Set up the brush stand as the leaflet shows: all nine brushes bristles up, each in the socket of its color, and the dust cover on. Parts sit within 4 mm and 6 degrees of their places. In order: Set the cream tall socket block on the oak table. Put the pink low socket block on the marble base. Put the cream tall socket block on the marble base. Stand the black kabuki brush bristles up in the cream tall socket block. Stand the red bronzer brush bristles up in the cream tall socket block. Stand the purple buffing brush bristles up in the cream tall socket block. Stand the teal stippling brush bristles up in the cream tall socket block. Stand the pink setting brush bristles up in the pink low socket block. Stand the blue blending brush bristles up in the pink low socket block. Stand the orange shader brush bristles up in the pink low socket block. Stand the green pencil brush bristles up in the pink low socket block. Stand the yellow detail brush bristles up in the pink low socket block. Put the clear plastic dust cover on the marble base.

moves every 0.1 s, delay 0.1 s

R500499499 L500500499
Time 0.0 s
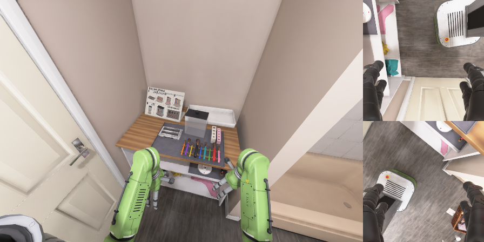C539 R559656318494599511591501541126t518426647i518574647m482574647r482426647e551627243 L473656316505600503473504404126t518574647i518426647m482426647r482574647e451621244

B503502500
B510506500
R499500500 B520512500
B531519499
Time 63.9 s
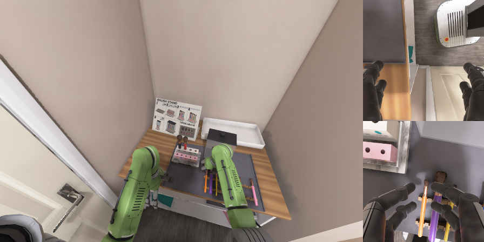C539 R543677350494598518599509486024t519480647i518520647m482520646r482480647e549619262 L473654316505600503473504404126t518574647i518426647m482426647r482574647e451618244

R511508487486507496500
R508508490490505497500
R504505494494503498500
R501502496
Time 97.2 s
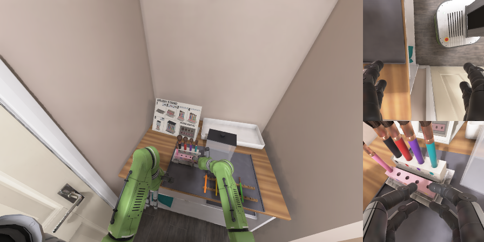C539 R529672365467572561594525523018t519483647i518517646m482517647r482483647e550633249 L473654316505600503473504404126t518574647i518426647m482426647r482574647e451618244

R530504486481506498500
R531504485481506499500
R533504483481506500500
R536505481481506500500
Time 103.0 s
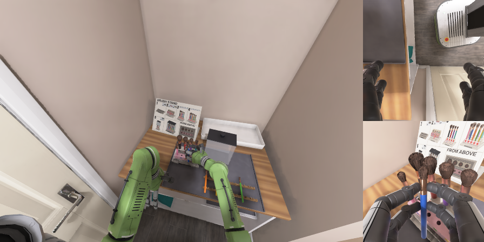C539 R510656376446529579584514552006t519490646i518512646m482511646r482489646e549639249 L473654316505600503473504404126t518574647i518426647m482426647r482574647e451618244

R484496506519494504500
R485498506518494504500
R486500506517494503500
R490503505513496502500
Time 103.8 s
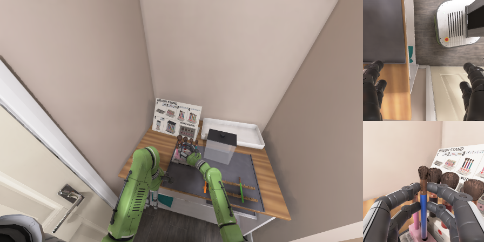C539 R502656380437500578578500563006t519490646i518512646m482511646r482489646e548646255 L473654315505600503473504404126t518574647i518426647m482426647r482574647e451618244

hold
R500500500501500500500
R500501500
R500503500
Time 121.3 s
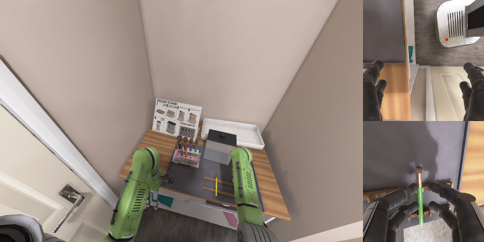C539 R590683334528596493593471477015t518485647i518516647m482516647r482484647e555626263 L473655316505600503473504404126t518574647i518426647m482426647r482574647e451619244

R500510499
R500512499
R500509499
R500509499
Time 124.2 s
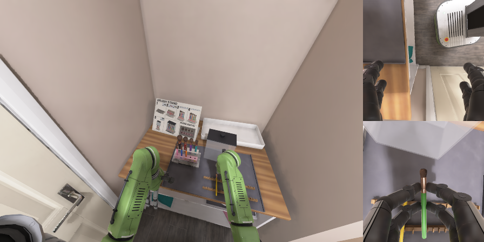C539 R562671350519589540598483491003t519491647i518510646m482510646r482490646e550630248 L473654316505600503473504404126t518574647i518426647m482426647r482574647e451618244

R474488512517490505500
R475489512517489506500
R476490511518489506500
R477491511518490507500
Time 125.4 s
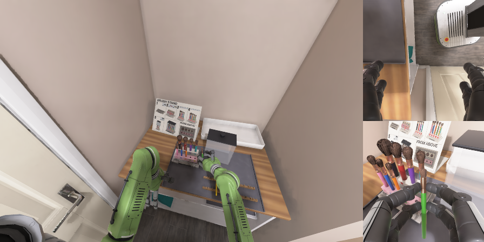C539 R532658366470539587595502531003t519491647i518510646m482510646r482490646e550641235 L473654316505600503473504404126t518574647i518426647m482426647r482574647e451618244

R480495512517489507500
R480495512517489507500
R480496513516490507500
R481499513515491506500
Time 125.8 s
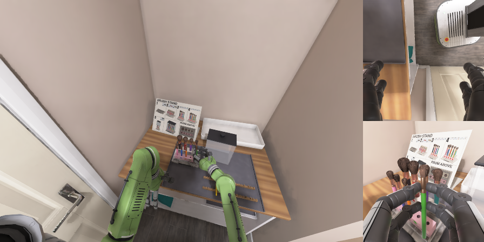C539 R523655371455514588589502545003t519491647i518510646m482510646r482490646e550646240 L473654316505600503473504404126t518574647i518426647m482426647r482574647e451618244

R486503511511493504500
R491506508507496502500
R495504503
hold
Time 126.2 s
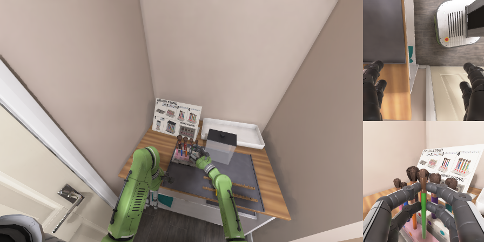C539 R517656376448500585585500552003t519491647i518510646m482510646r482490646e550649245 L473654316505600503473504404126t518574647i518426647m482426647r482574647e451618243

hold
hold
R500501500
R500503501501500500500
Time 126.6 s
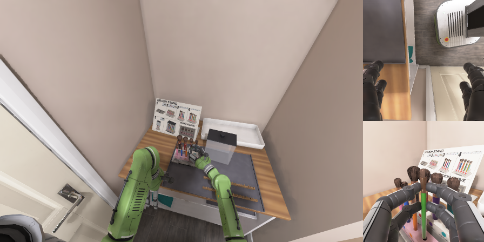C539 R517656376448500585585500552003t519491647i518510646m482510646r482490646e550649246 L473654316505600503473504404126t518574647i518426647m482426647r482574647e451618244

R500503500
R500502499
R500503499
R500505499
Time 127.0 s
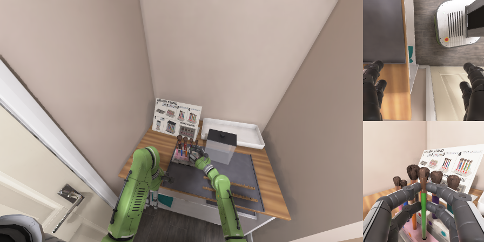C539 R517658376448499585585499552003t519491647i518510646m482510646r482490646e550649246 L473654316505600503473504404126t518574647i518426647m482426647r482574647e451618244

R500509499
R500512499
R500514499
R500512499
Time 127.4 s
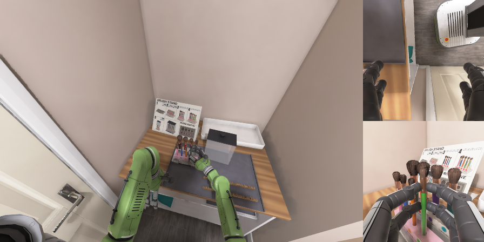C539 R517662376448499585585499552003t519491647i518510646m482510646r482490646e550650247 L473654316505600503473504404126t518574647i518426647m482426647r482574647e451618244

R500511499
R500507499
R500503499
hold
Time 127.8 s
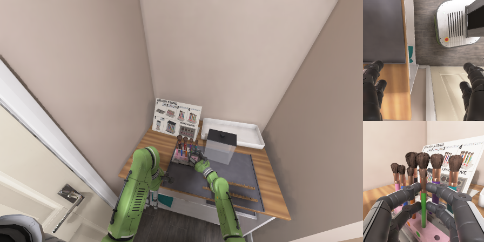C539 R517666376448499585585500552003t519491647i518510646m482510646r482490646e550650247 L473654316505600503473504404126t518574647i518426647m482426647r482574647e451618244

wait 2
Rt500507497i500490496m500490496r500510496
Rt500499500i500499500m500499500r500501500
Ri500501500m500501500r500499500
Rt500499500i500501500m500502500r500499500
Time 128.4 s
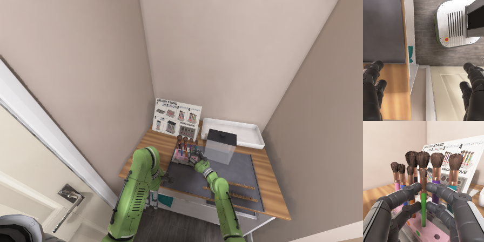C539 R517666376448499585585499552006t519489647i518511647m482511646r482489647e550650247 L473654316505600503473504404126t518574647i518426647m482426647r482574647e451618244

Rt500499499i500502499r500498499
Rt500498500i500502500m500502500r500498500
Rt500497500i500503500m500503500r500497500
Rt500497500m500502500r500498500
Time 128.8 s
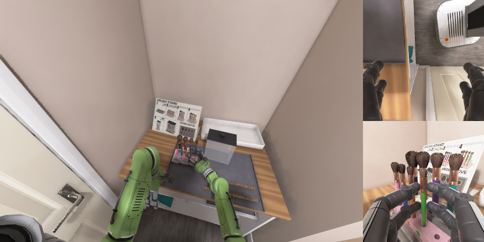C539 R517666376448499585585499552010t519488647i518513646m482513646r482487646e550650247 L473654316505600503473504404126t518574647i518426647m482426647r482574647e451618244

Ri500501500
Rm500501500r500499500
R502500495
R506500489
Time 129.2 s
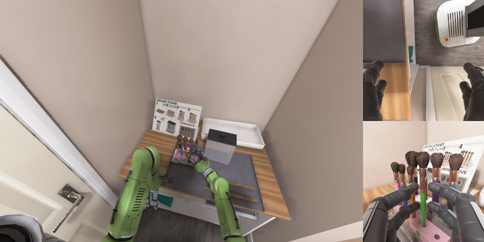C539 R517666376448499585585499552014t519485647i518515647m482515646r482485646e550650247 L473654316505600503473504404126t518574647i518426647m482426647r482574647e451618244

R509500486496501499500
R509499487490502499500
R508499489485504499500
R508500491482505499500
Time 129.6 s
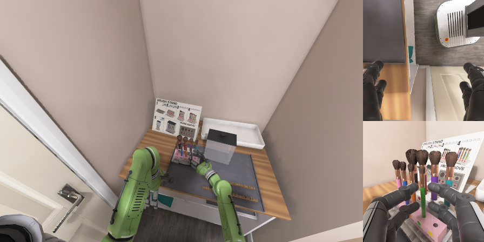C539 R520667371449508586586503551014t519485646i518515647m482515646r482485646e550649241 L473654316505600503473504404126t518574647i518426647m482426647r482574647e451618244

R507500493481506498500
R508500494480506498500
R508500494480506498500
R509501494480506498500
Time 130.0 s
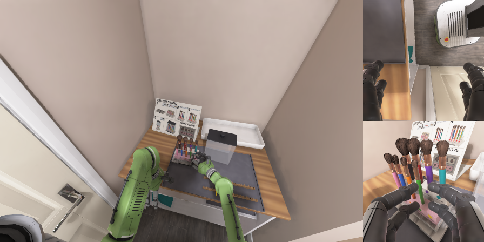C539 R524667369456532584590514541014t519485646i518515647m482515646r482485646e550644239 L473654316505600503473504404126t518574647i518426647m482426647r482574647e451618244

R509502494480506499500
R509502494480506499500
R510502493480506499500
R511503493479506498500
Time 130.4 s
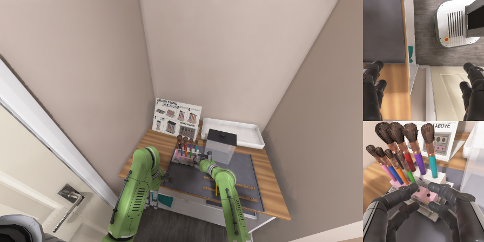C539 R528669366464555575593522529014t519485646i518515647m482515646r482485646e550639243 L473654316505600503473504404126t518574647i518426647m482426647r482574647e451618244

R512503492479506499500
R513503491479506499500
R514503489480505499500
R516503488480505500500
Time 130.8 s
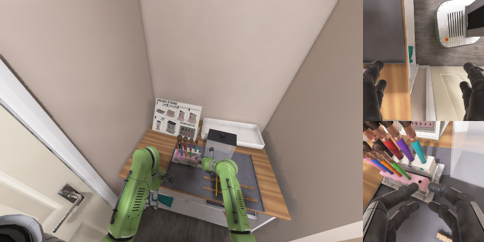C539 R533671362470575559595527513014t519485646i518515647m482515646r482485646e550634250 L473654316505600503473504404126t518574647i518426647m482426647r482574647e451618244

R518505487480506500500
R519506486479506500500
R521506483479505501500
R523506480480505502500
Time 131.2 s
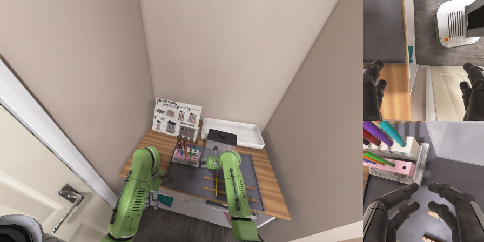C539 R541674356474589537596529497014t519485646i518515647m482515646r482485646e552629258 L473654316505600503473504404126t518574647i518426647m482426647r482574647e451618244

R526509477480505502500
R529512475481505503500e509493514 Le500499500
R526513477484505503500
R520515483488504502500
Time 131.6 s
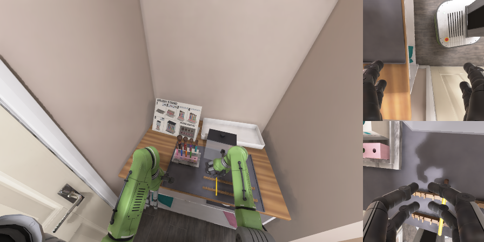C539 R552679346472595515594530482014t519485646i518515647m482515646r482485646e555626262 L473654316505600503473504404126t518574647i518426647m482426647r482574647e451618244

R511512490493502501500
R504506495
hold
hold
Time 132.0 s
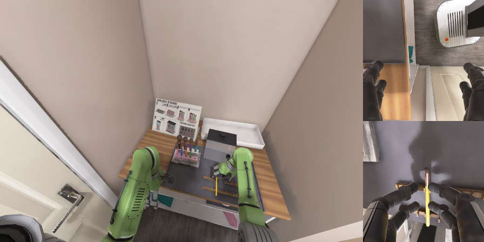C539 R556683342471595507593530477014t519485646i518515647m482515646r482485646e556626263 L473654316505600503473504404126t518574647i518426647m482426647r482574647e451618243

R500504499
R500509499
R500511499
R500510500
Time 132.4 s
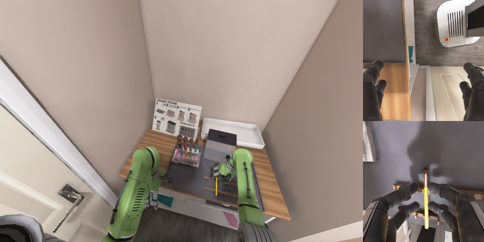C539 R556686342471595507593530477014t519485646i518515647m482515646r482485646e556627263 L473654316505600503473504404126t518574647i518426647m482426647r482574647e451618244

R500509500
R500508499
R499505499
hold
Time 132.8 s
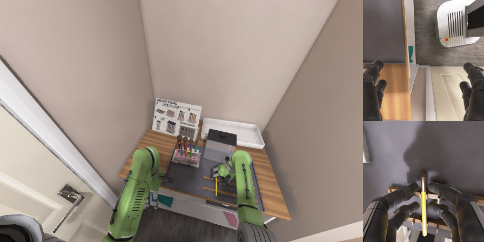C539 R556689342471595507593530477014t519485646i518515647m482515646r482485646e556628263 L473654316505600503473504404126t518574647i518426647m482426647r482574647e451618243

hold
hold
Rt500505500i500495500m500495500r500505500
hold
Rt500505500i500495500
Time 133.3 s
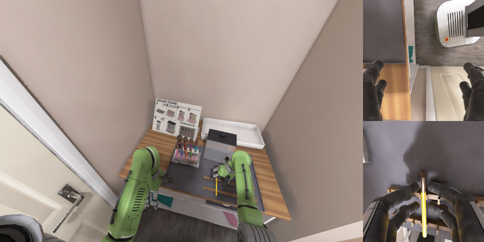C539 R556689343471595507593530477008t519488647i518512647m482512647r482488647e556628263 L473654316505600503473504404126t518574647i518426647m482426647r482574647e451618243

Rt500505500i500495500m500495500r500505500
Rt500501500i500499500m500499500r500501500
Rt500505497i500491496m500492496r500508496
Rt500510494i500484492m500485492r500516492
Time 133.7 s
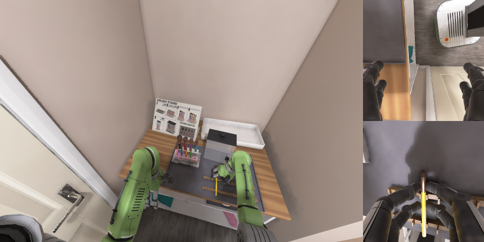C539 R556689343471595507593530477005t519490647i518511647m482511647r482489647e556628263 L473654316505600503473504404126t518574647i518426647m482426647r482574647e451618244

Rt500514493i500480490m500481490r500520490
R500496499r500519491
R500490499i500482491m500483492
R497484502502499499500
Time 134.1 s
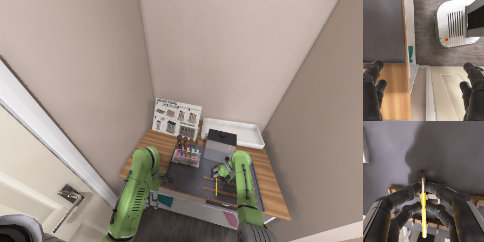C539 R556688342471595507593530477003t519491646i518509646m482509646r482491646e556628263 L473654316505600503473504404126t518574647i518426647m482426647r482574647e451618243

R492479508505498499500
R485478514509496498500
R478478520514495497500
R475480521517495496500
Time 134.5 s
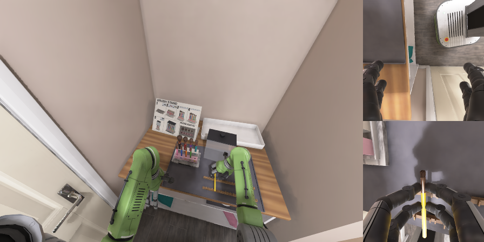C539 R551679348474595517595529485003t519491646i518509646m482509646r482491646e554627262 L473654316505600503473504404126t518574647i518426647m482426647r482574647e451618243

R475480521519495497500
R477482518519495498500
R479483515520496498500
R480485513520496499500
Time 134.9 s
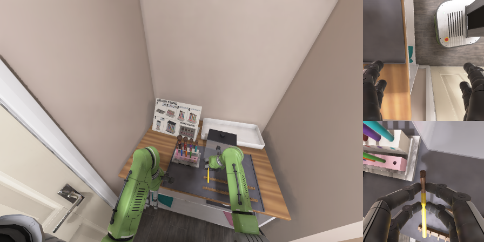C539 R541672357476588540596527499003t519491646i518509646m482509646r482491646e551630256 L473654316505600503473504404126t518574647i518426647m482426647r482574647e451618244

R481486512520496499500
R483486511520496500500
R485487509520496500500
R487488508520496501500
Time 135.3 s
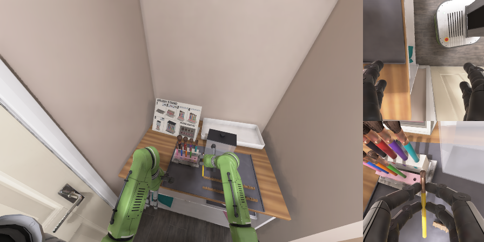C539 R534666363474574561596524512003t519491646i518509646m482509646r482491646e550634249 L473654316505600503473504404126t518574647i518426647m482426647r482574647e451618244

R488488507520495501500
R490489506519495501500
R491489506520496501500
R492491506520495501500
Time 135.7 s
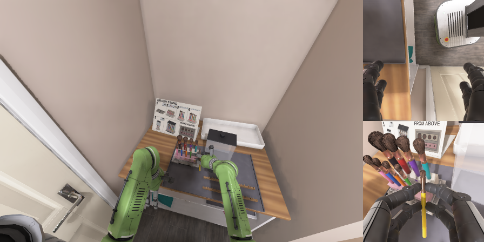C539 R529660367468552579595519526002t519491646i518509646m482509646r482491646e550638242 L473654316505600503473504404126t518574647i518426647m482426647r482574647e451618244

R493492505520495501500
R495492505519495502500
R495493505519495502500
R496494505520494502500
